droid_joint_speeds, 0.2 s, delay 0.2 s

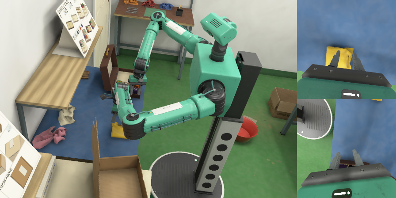R joints 102 43 -124 124 -101 58 -29, 463 -163 886, 6 10 -99, 93 36 10, 41. L joints 80 28 -98 103 70 -80 79, 561 78 861, 13 3 -99, 1 -100 -3, 41. Torso joints 646. Base. Camera 417 1350 2007, -3 -79 -61, -99 -6 13

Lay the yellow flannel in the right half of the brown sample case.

[-0.01, -0.22, -0.01, -0.12, 0.09, -0.05, -0.47, 0.63, 0.05, 0.11, -0.06, -0.07, -0.17, 0.21, -0.10, 0.63, 0.009, 0.000, 0.000, 0.00]
